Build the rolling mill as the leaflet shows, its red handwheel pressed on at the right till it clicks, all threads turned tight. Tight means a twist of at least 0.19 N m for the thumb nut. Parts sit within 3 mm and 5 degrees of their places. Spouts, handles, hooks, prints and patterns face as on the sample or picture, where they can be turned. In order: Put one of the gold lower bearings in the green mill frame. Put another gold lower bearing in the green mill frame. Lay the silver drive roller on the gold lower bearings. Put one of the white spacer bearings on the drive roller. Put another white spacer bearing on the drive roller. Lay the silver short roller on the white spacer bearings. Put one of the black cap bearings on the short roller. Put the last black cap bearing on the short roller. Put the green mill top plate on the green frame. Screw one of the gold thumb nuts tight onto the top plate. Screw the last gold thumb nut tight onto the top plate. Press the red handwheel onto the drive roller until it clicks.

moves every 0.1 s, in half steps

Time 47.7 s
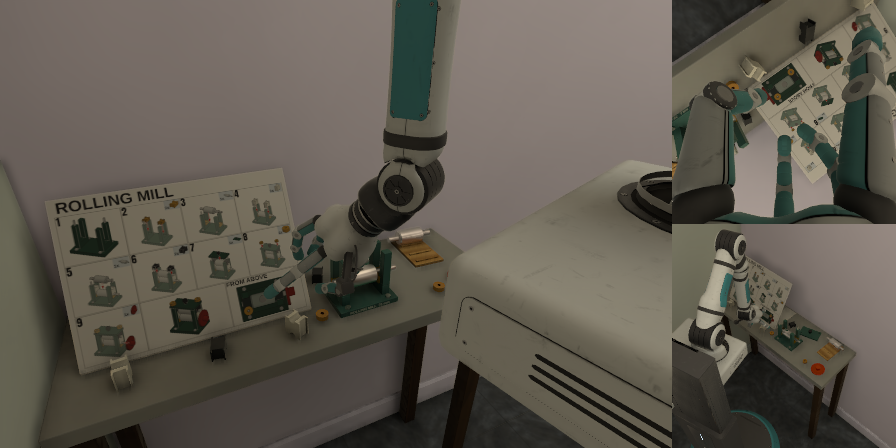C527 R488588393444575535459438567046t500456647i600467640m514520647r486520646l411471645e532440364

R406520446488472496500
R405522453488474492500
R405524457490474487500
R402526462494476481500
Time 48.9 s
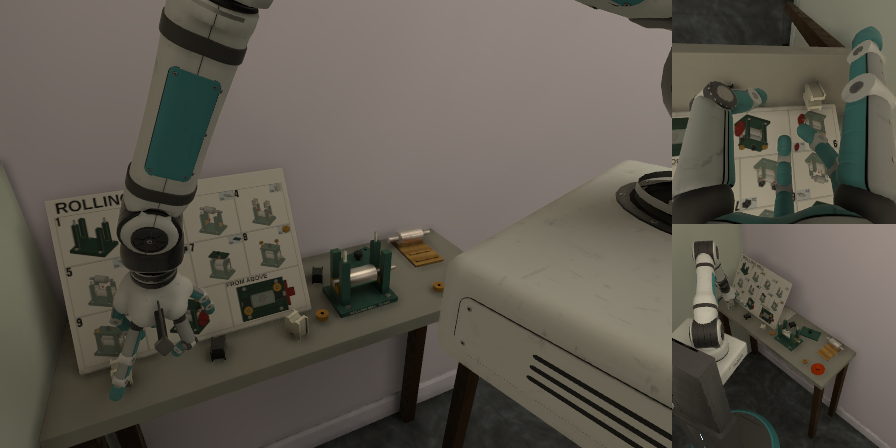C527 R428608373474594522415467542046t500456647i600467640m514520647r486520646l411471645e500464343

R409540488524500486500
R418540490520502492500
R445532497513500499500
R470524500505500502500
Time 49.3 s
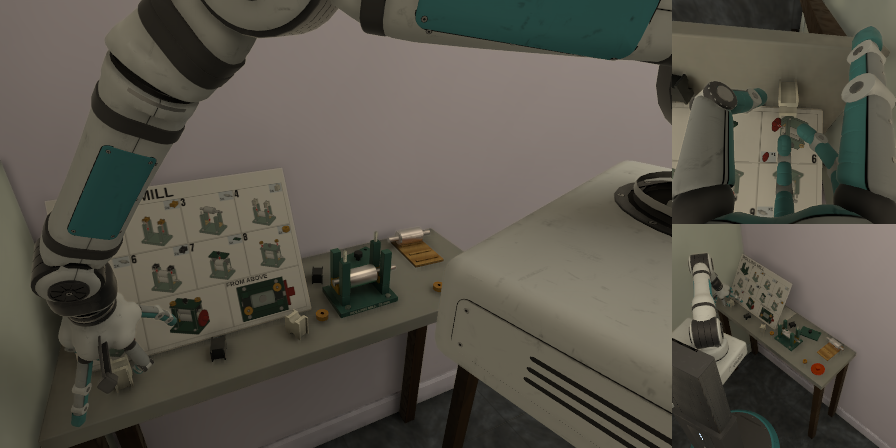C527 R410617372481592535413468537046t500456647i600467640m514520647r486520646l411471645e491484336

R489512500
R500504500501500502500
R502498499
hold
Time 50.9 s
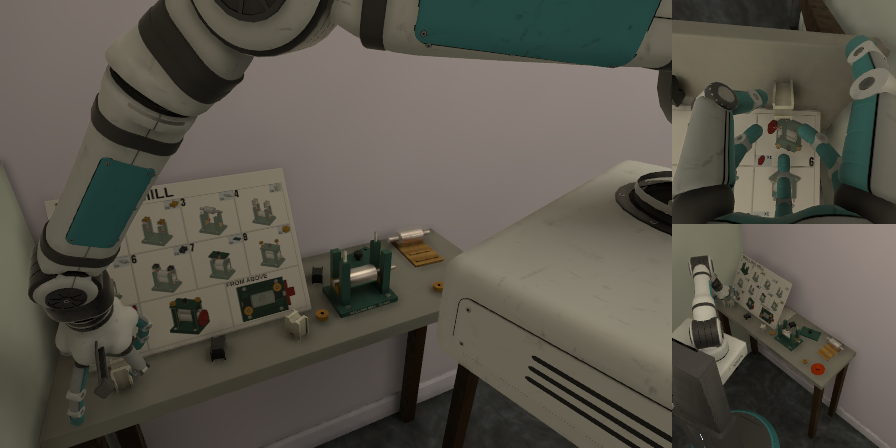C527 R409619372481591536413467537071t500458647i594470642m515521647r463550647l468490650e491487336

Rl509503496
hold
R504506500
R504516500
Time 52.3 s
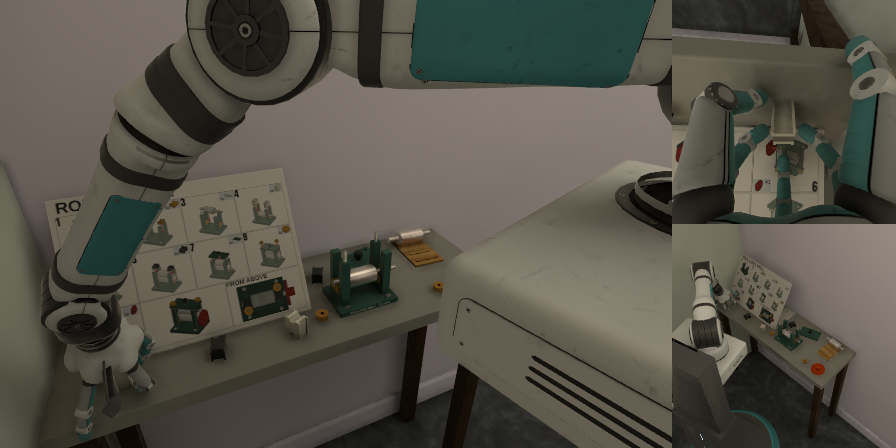C527 R409628372481591536413467537071t500458647i594470642m515520647r463551647l476492646e490496336

hold
hold
R504498500m497496499l505501499
Rm496494498l506502499
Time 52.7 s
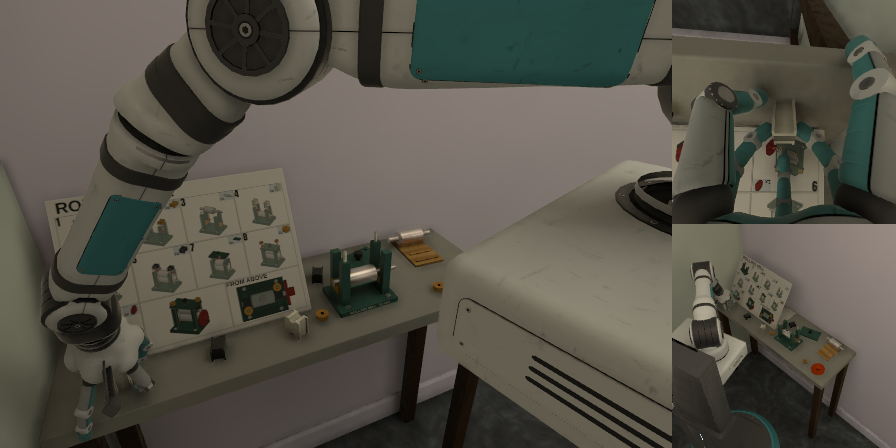C527 R409628372481591536413467537068t500458647i594470642m512517648r463551647l481494647e490496336

Rm494493496l508502498
Rm493492495l509503497
Rm492492494l509504496
Rm491492494l509505495
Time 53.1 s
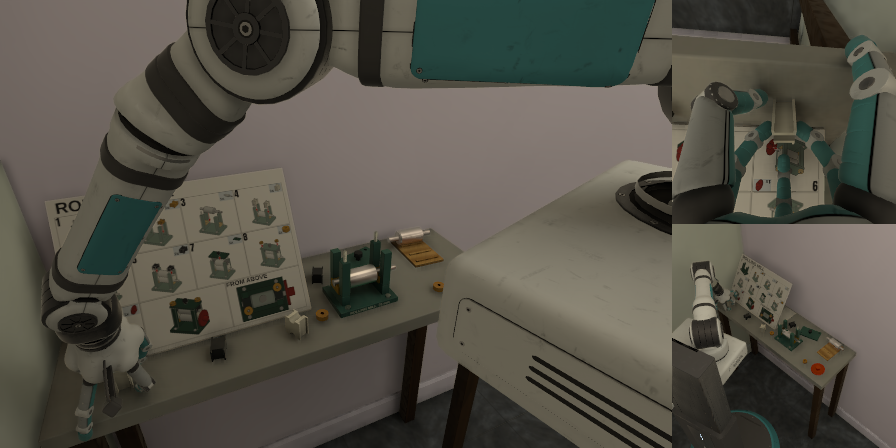C527 R409628372481591536413467537067t500458647i594470642m512515647r463551647l482493648e490496336

hold
hold
R502486499
R504472500
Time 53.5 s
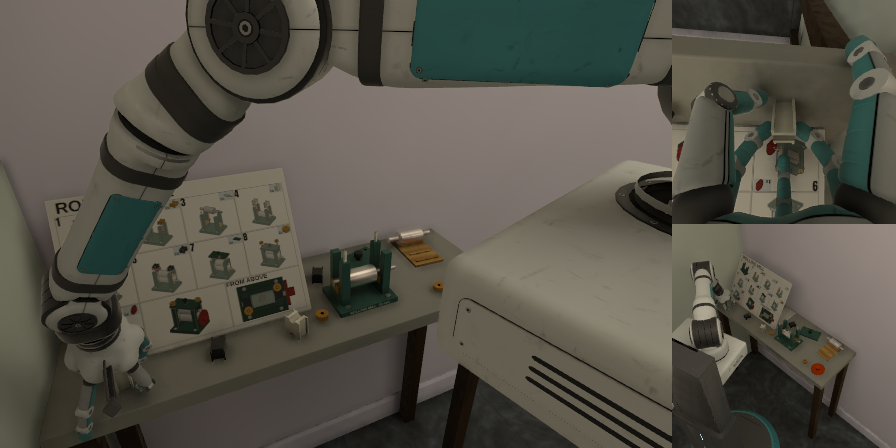C527 R409627372481591536413467537067t500458647i594470642m512515647r463551647l482493648e490495336

R516458508496500502500
R531450518492498501500
R552446531483496507500
R569446541478494515500
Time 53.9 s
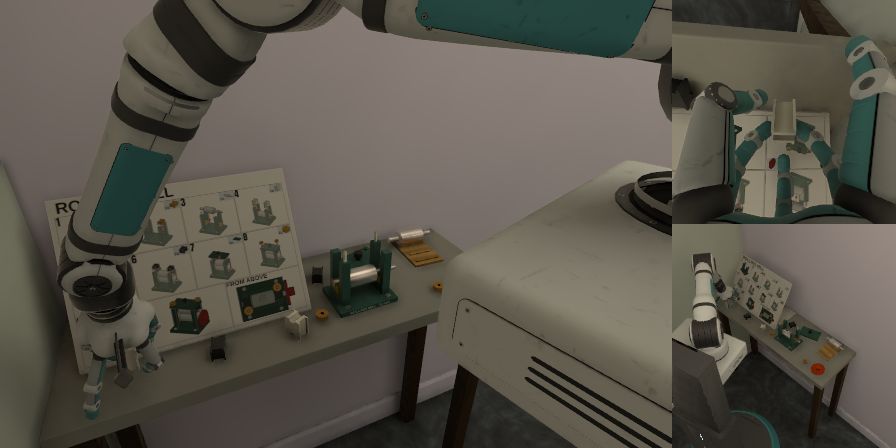C527 R413619374479593532413468537067t500458647i594470642m512515647r463551647l482493648e493481340

R583446548479492524500
R582450546485494526500
R560466530492496518500
R531484513497498510500
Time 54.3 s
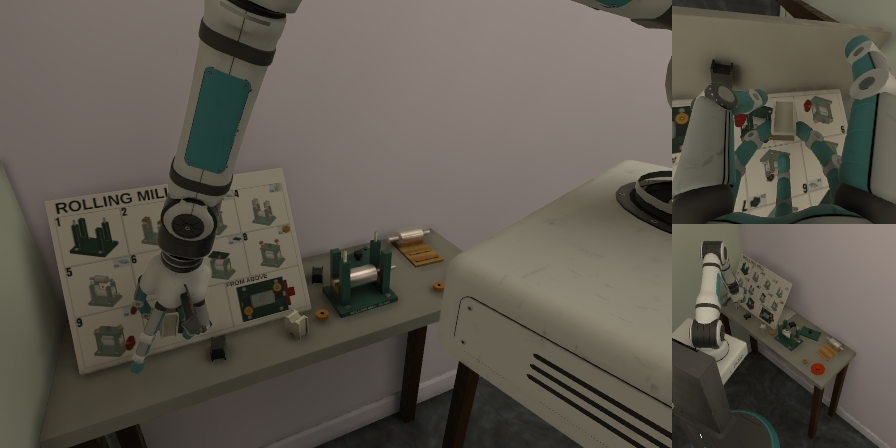C527 R429608384463591518418458538067t500458647i594470642m512515647r463551647l482493648e503464351

R518492508502500506500
R519492509
R521490509504502505500
R520490507503502507500
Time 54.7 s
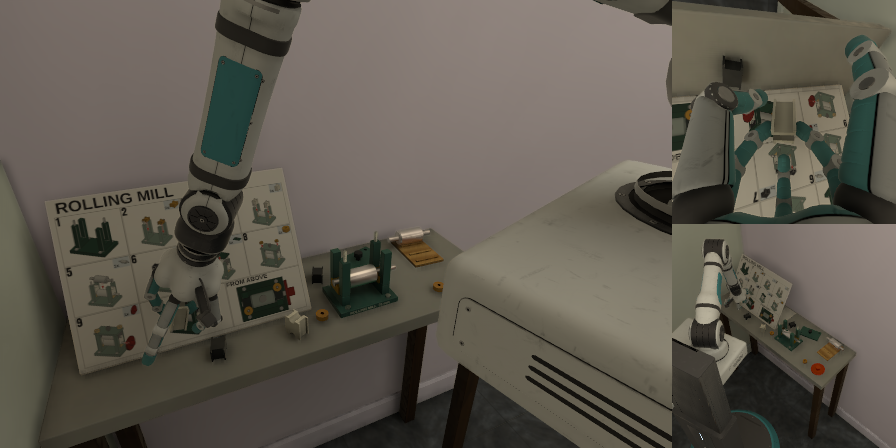C527 R433606386459589518419455538067t500458647i594470642m512515647r463551647l482493648e505461353

R518490508502502506500
R516490508502500506500
R519490509502500506500
R519488509502500506500
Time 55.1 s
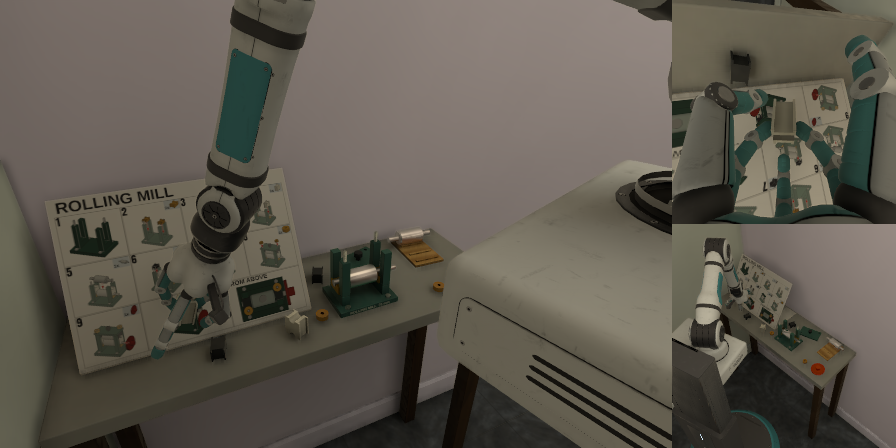C527 R437604388454587520422450537067t500458647i594470642m512515647r463551647l482493648e507459354

R527486513505500507500
R554474527513502512500
R580462543523504514500
R591458549529504508500
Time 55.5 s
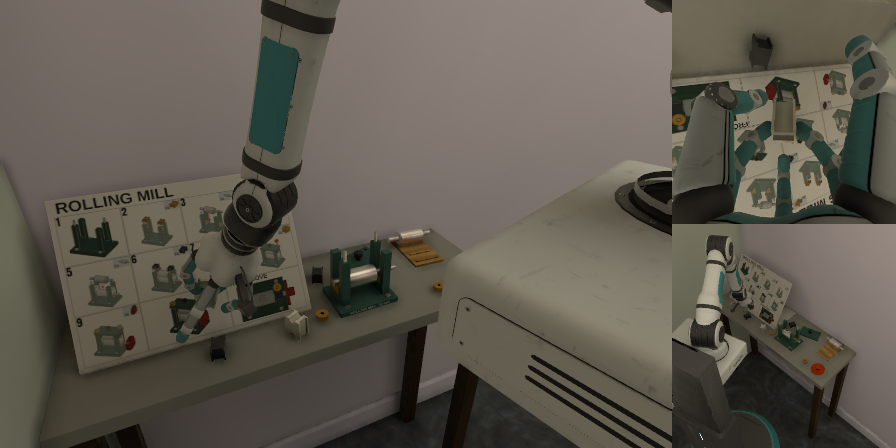C527 R447599394448581529426441533067t500458647i594470642m512515647r463551647l482493648e512454357

R589460548526504496500
R587462549522506485500
R585462549517508478500
R588464550509508475500
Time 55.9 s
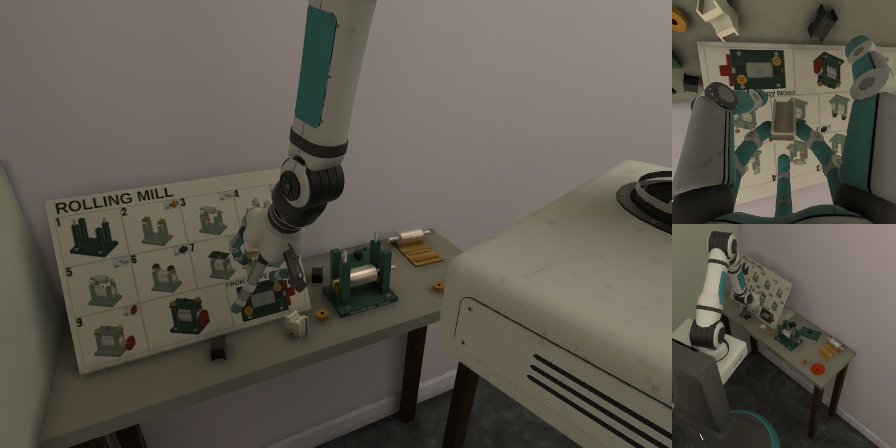C527 R467591405457579544422443526067t500458647i594470642m512515647r463551647l482493648e521445358

R588466550501508476500
R589468552495510478500
R589472552492512480500
R589478554489512483500
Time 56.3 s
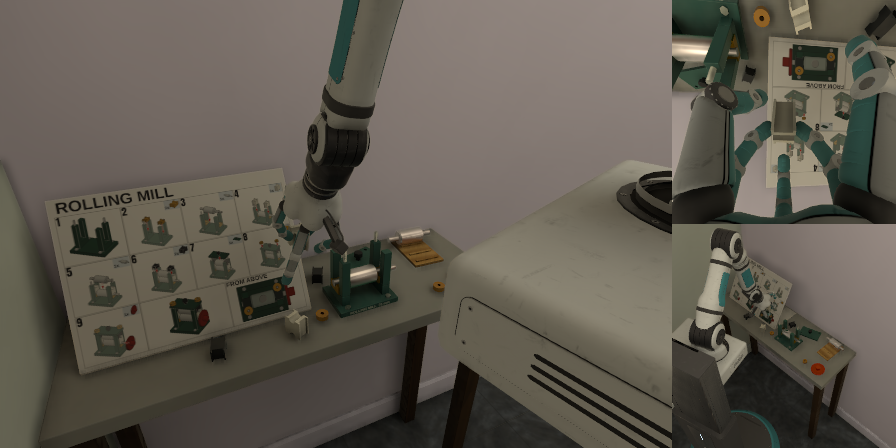C527 R487584416474585545416457532067t500458647i594470642m512515647r463551647l482493648e532437361

R587486553487510488500
R577502544486510493500
R561520533490510496500
R535544518495506498500
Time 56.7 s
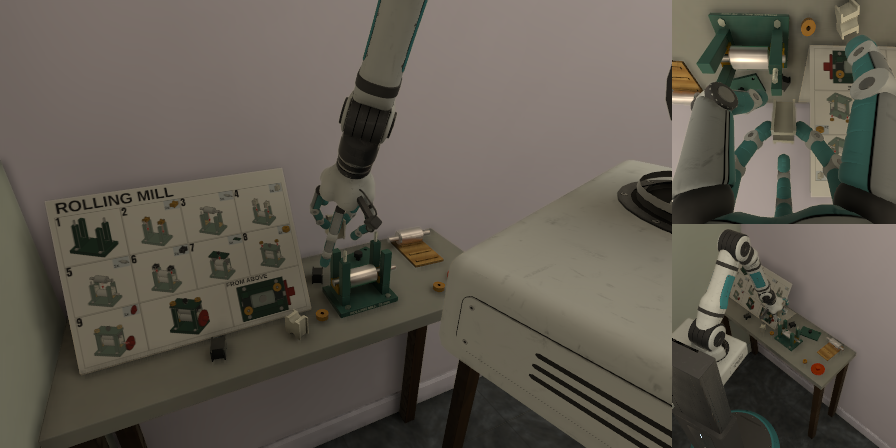C527 R503585426482591538416466542067t500458647i594470642m512515647r463551647l482493648e541436367

R513554505
R502546499499500498500
R501530497
hold
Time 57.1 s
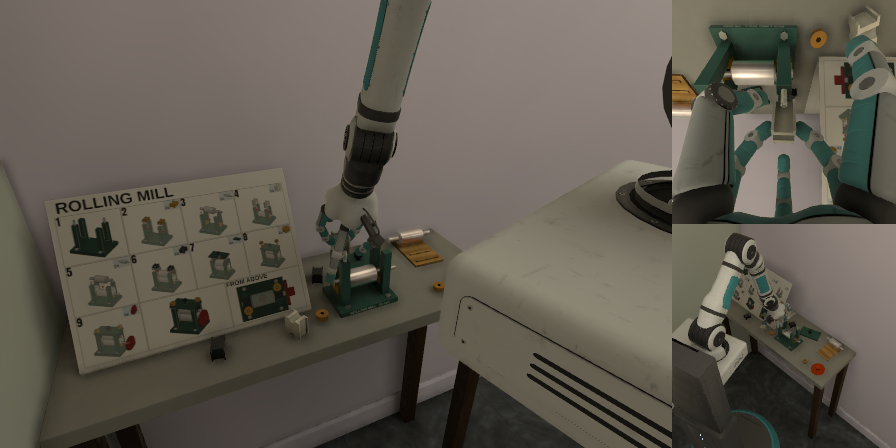C527 R504595427484591537416467543067t500458647i594470642m512515647r463551647l482493648e537443373

R504502498
hold
hold
R500504500502500499500
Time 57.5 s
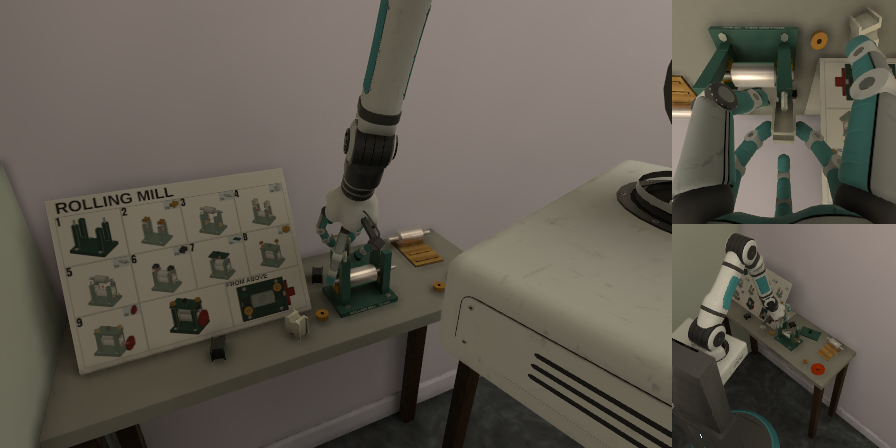C527 R504595427484591537416467543067t500458647i594470642m512515647r463551647l482493648e537443373

R501512502504500498500
R501520502504500498500
R502528499
R503540497
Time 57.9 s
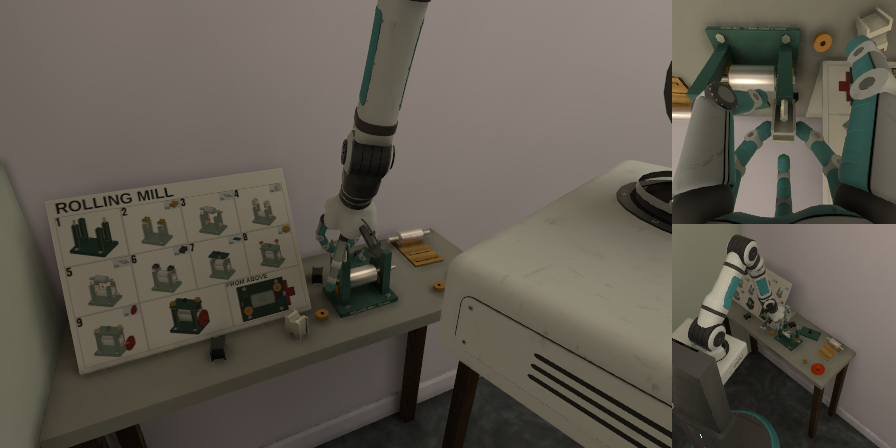C527 R504600427485591539416467543067t500458647i594470642m512515647r463551647l482493648e535447375

R502550499
R502552499
R502546499
R502530499
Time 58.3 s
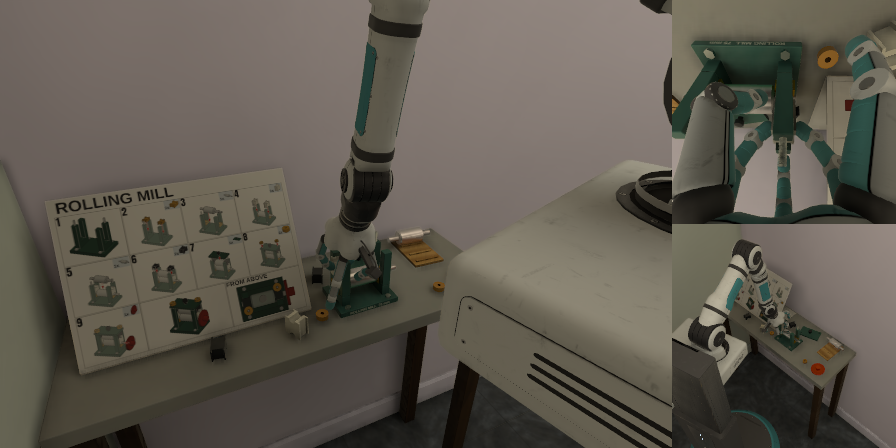C527 R504611427485591539416467543067t500458647i594470642m512515647r463551647l482493648e531456380

R502516499
R502506499
hold
Rm498500499l500503499
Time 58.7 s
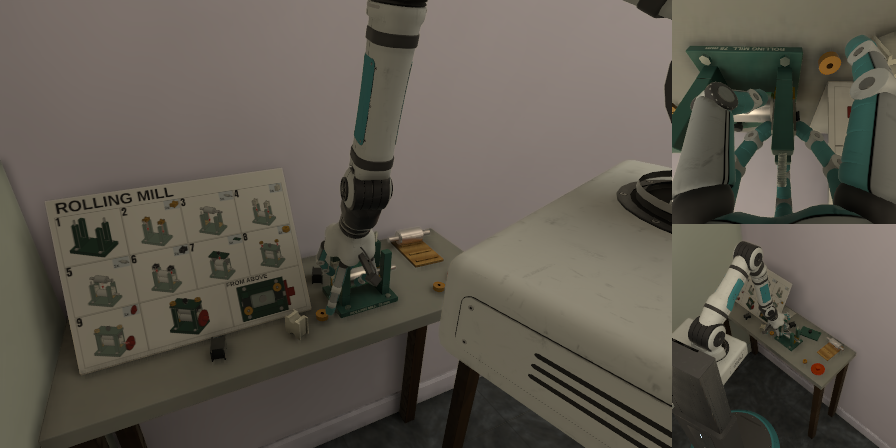C527 R504613427485591539416467543067t500458647i594470642m512515647r463551647l482493647e530458381

Rm497500499l501504498
Rm495500498l501505497
Ri493502504m500504499l496501498
Ri490503504m503506499l494499499
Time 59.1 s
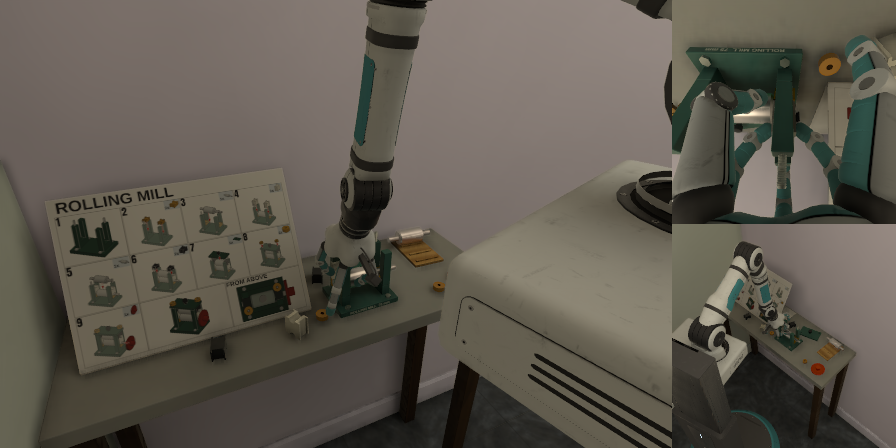C527 R504614427485591539416467543068t500458647i594470642m511517647r463551647l480494647e530458381

R503498501m506506499l492498500
Ri494502501m505504501l495497502
Ri494502501m502501501l499498501
Ri494502501m500499501
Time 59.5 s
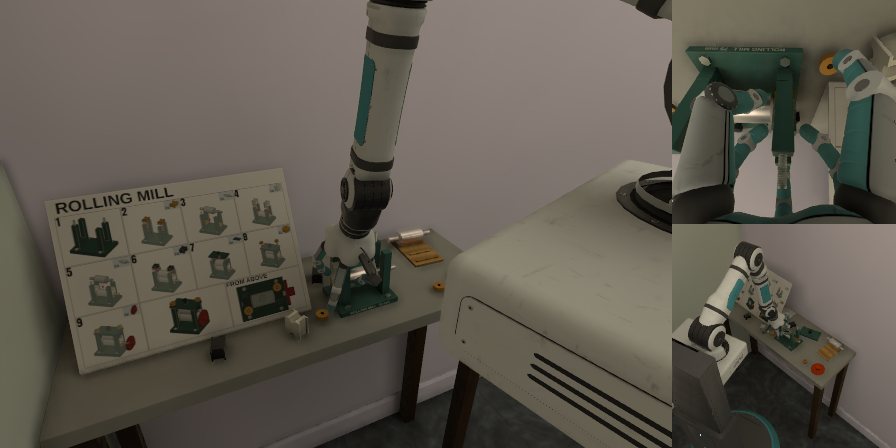C527 R504614427485591539416467543073t500458647i582474646m516522647r463551647l474491647e530458381

Ri494502501l502500500
Ri495501500
Ri497501500
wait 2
R502486499
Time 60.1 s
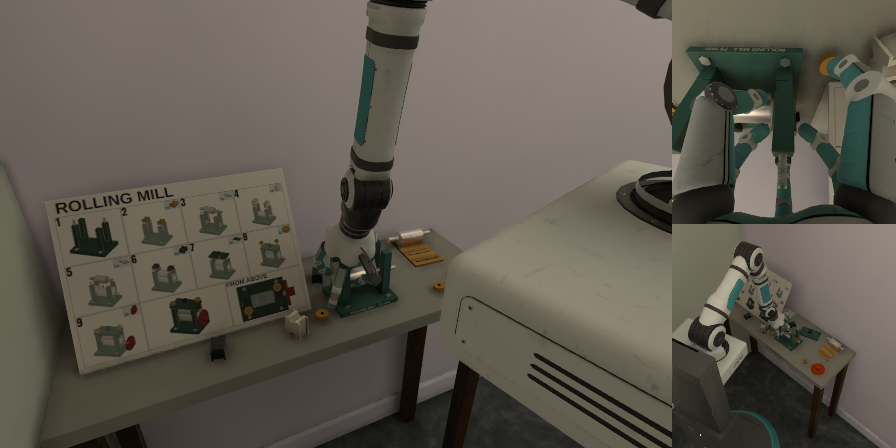C527 R504614427485591539416467543072t500458647i576475647m516521647r463551647l475492647e530458381

R502472499
R502454499
R502440499
R502428499
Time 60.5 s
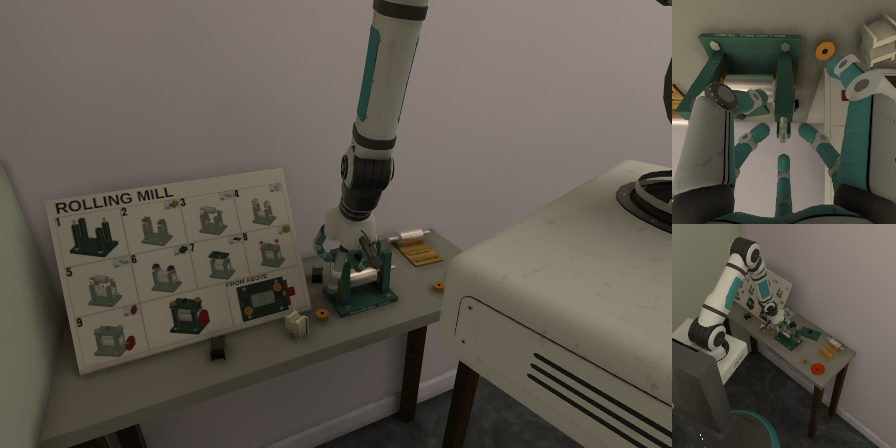C527 R504602427484591539416467543072t500458647i576475647m516521647r463551647l475492647e533451377

R500426496503498501500
R491432484506492504500
R480446472508484503500
R465478458505478502500
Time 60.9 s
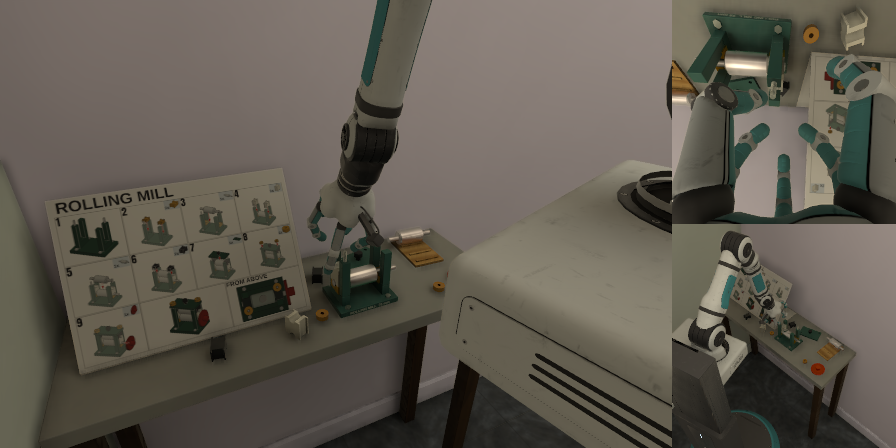C527 R500589423479589542413464534072t500458647i576475647m516521647r463551647l475492647e537440369

R456510445502472499500
R452540440499470498500
R452560442497470497500
R457572448495472498500
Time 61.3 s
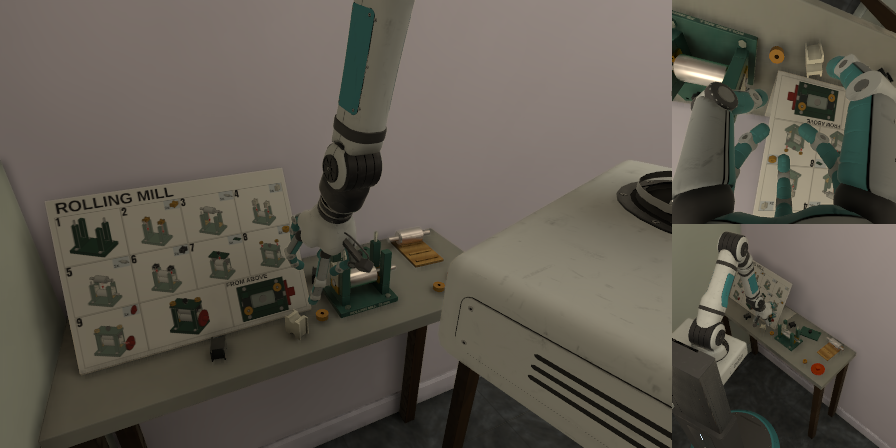C527 R490598411474589536408466517072t500458647i576475647m516521647r463551647l475492647e529445367

R464576454494474500500
R473574466494480500500
R483568475494484500500
R492550486496490500500
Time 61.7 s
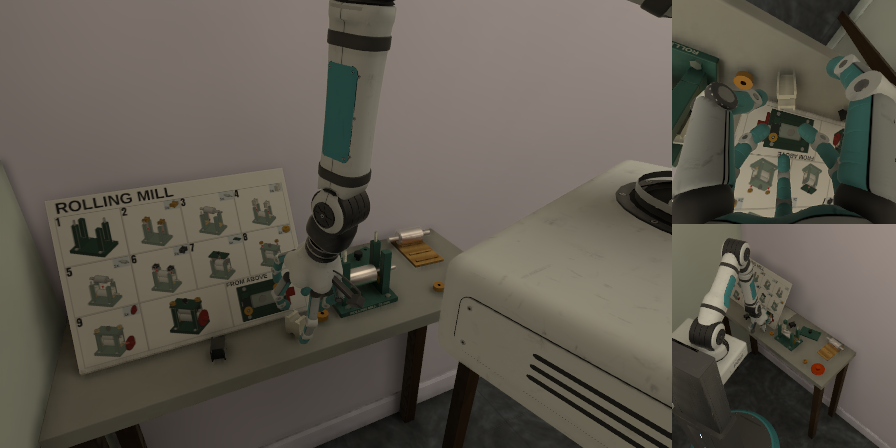C527 R483616403469591527406467502072t500458647i576475647m516521647r463551647l475492647e520458371

R500530494
R502512499
hold
hold
